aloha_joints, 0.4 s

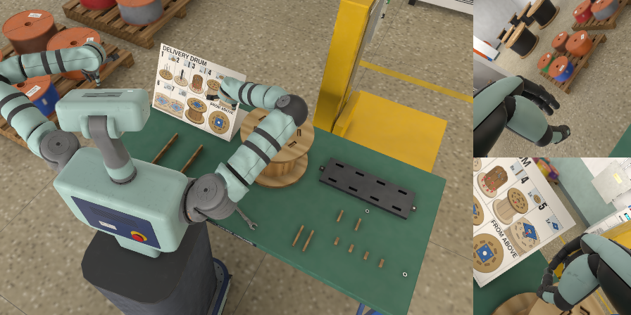R joints 108 53 -108 105 -131 60 -112, 533 -118 249, 1 -1 -100, 100 7 1, 3, tips 15 28 90, 16 49 92, 5 38 53. L joints 100 93 -86 126 122 -128 161, 398 377 348, 0 0 -100, -41 -91 0, 27, tips 13 -20 104, 18 -59 105, 3 -59 105. Torso joints 347. Base. Camera -380 -450 1289, 54 20 -82, 33 -95 -1
[1.752, 1.624, -1.494, 2.191, 2.133, -2.233, 2.807, 0.33, 0.013, -0.020, 0.104, 0.018, -0.059, 0.105, 0.003, -0.059, 0.105, 1.883, 0.930, -1.878, 1.832, -2.284, 1.049, -1.961, 0.04, 0.015, 0.028, 0.090, 0.016, 0.049, 0.092, 0.005, 0.038, 0.053, 0.347, 0.000, 0.000, 0.000]

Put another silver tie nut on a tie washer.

[1.753, 1.624, -1.494, 2.192, 2.134, -2.235, 2.809, 0.33, 0.013, -0.020, 0.104, 0.018, -0.059, 0.105, 0.003, -0.059, 0.105, 1.825, 1.219, -1.921, 1.975, -2.215, 0.805, -2.232, 0.00, 0.015, 0.033, 0.088, 0.017, 0.043, 0.088, 0.005, 0.038, 0.053, 0.347, 0.000, 0.000, 0.000]
